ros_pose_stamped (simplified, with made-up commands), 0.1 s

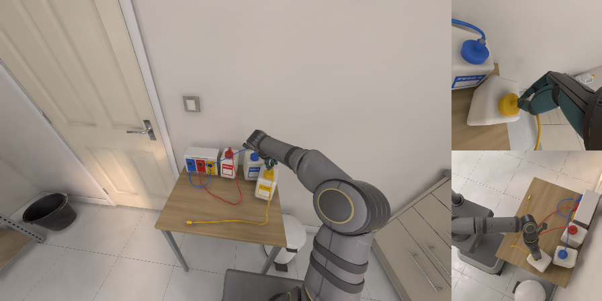R 540 30 206, -6 -6 -100, 64 -77 1, 0, tips 12 31 104, 14 46 105, 6 38 53. Base. Camera 23 170 699, 78 10 -62, 13 -99 0
pose: {position: {x: 0.5399, y: 0.0295, z: 0.2064}, orientation: {x: 0.939, y: 0.340, z: -0.038, w: 0.017}}
gripper: {position: 0.0000}
thumb: {thumb_x: 0.0124, thumb_y: 0.0315, thumb_z: 0.1039}
index: {index_x: 0.0136, index_y: 0.0460, index_z: 0.1050}
middle: {middle_x: 0.0055, middle_y: 0.0376, middle_z: 0.0525}
base: {forward: 0.0000, left: 0.0000, turn_left: 0.000}

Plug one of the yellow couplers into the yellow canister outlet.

pose: {position: {x: 0.5389, y: 0.0300, z: 0.1946}, orientation: {x: 0.939, y: 0.340, z: -0.041, w: 0.015}}
thumb: {thumb_x: 0.0160, thumb_y: 0.0539, thumb_z: 0.0941}
index: {index_x: 0.0178, index_y: 0.0246, index_z: 0.0942}
middle: {middle_x: 0.0055, middle_y: 0.0376, middle_z: 0.0531}
base: {forward: 0.0000, left: 0.0001, turn_left: 0.000}
